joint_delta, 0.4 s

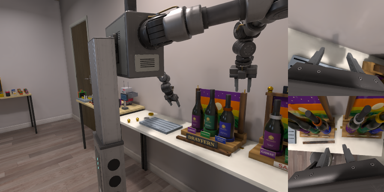R joints 105 52 -112 120 -61 -9 -54, 514 -295 389, 30 17 -94, 49 -87 0, 41. L joints 75 41 -123 94 -32 -47 -27, 570 367 161, 54 20 -82, 35 -94 0, 72. Torso joints 911. Base. Camera -297 -872 542, 41 89 -19, 90 -43 -4

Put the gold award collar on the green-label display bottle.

R500501500497500502497500 L500498501501498499502500 B500500550
